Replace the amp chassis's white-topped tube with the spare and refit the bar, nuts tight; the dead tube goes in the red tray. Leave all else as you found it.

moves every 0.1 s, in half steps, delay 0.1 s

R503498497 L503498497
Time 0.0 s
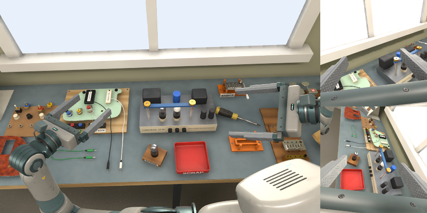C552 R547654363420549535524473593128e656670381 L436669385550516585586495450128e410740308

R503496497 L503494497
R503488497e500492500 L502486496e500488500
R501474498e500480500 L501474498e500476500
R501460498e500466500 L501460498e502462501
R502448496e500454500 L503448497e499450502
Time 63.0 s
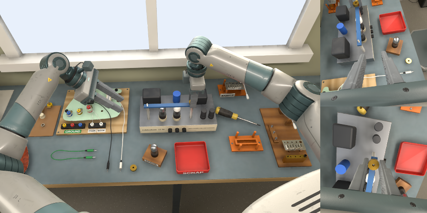C552 R524701409500600500504500400026e596644364 L457684395565576501502500400038e390650314

R502498496500410500500
R502498496500376500500
R502498496500360500500
R502498496500356500500
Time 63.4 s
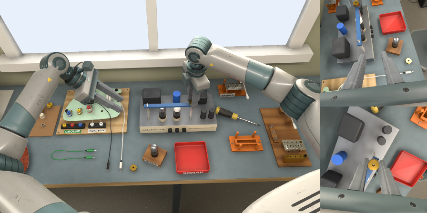C552 R524701409500600500551500414026e596642364 L457684395565576501502500400038e390650314

R502498496500354500500
R502498496500354500500
R502498496500356500500
R502498496500356500500
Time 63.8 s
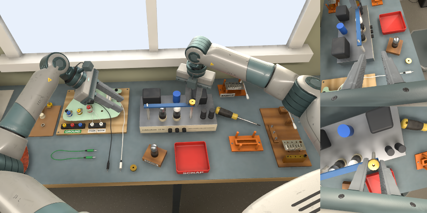C552 R524701409500600500598500480026e597639365 L456684395565576501502500400038e390650314

R502498496500356500500
R502498496500354500500
R502498496500354500500
R502498496500354500500
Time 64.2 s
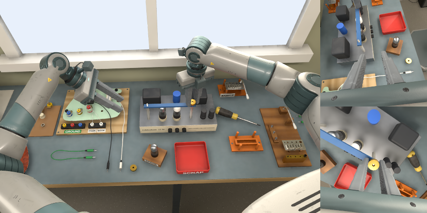C552 R524701409500600500581500558026e597636365 L456684395565576501502500400038e390650314

R502498496500354500500
R502498496500354500500
R502498496500354500500
R502498496500354500500
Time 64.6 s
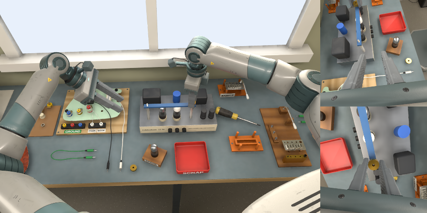C552 R524701409500600500512500599026e597635365 L456684395565576501502500400038e390650314

R502498496500354500500
R502498496500356500500
R502498496500356500500e494502499
R502498496500356500500
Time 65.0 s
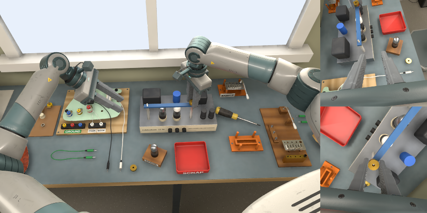C552 R524701409500600500435500576026e597633365 L457684395565576501502500400038e390650314

R502498496500354500500
R502498496500354500500
R502498496500354500500
R502498496500354500500
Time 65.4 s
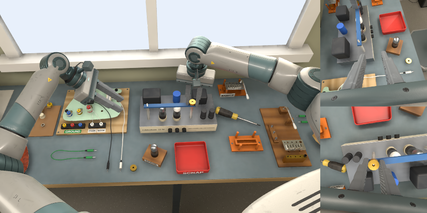C552 R524700409500600500400500503026e597632365 L457684395565576501502500400038e390650314

R502498496500362500500
R502498496500400500500
hold
R502498496500480500500
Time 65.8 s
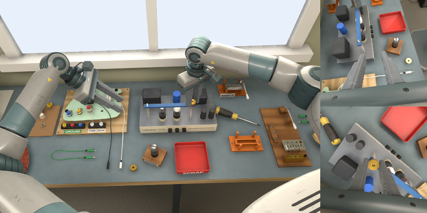C552 R524700409500600500422500438026e597631365 L457684395565576501502500400038e390650314

hold
hold
hold
R502498496500500500510
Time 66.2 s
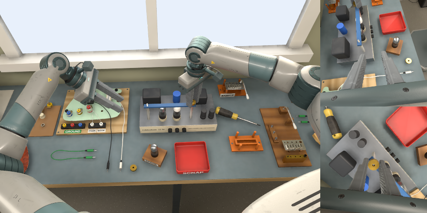C552 R524700409500600500425500434026e597631365 L456684395565576501502500400038e390650314

hold
hold
hold
R503498499500526500500
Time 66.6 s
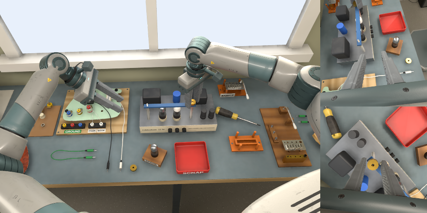C552 R523700409500600500425500434036e597632365 L456684395565576501502500400038e390650314

R503498499500570500500
R503498499500610500500
R503498497500634500500
R503496497500642500500
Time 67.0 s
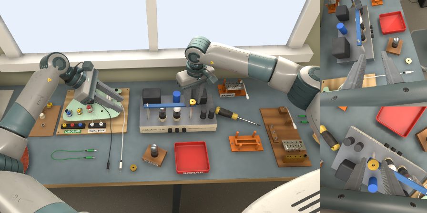C552 R524701409500600500403500478036e597632365 L456684395565576501502500400038e390650314

R503496497500644500500
R501498498500646500500
R501498498502646501500e492518499
R501498498502646501500
